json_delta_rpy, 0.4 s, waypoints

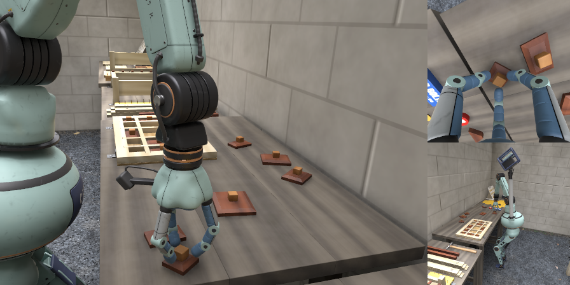R 235 -288 35, -1 0 -100, 76 65 -1, 34, tips 0 -25 146, 22 13 146, -22 13 146. Base. Camera 125 -785 388, 29 90 -32, 96 -29 4

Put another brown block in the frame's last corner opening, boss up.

{"arm": {"position": {"x": 0.3, "y": -0.2, "z": -4.5}, "rotation": {"roll": -0.2, "pitch": -0.4, "yaw": 0.0}, "grip": 0.17, "thumb": {"thumb_x": 0.0, "thumb_y": 4.8, "thumb_z": -1.1}, "index": {"index_x": -6.0, "index_y": -3.8, "index_z": -1.7}, "middle": {"middle_x": 6.0, "middle_y": -3.8, "middle_z": -1.7}}, "base": {"forward": 0.0, "left": 0.2, "turn_left": 0.0}}
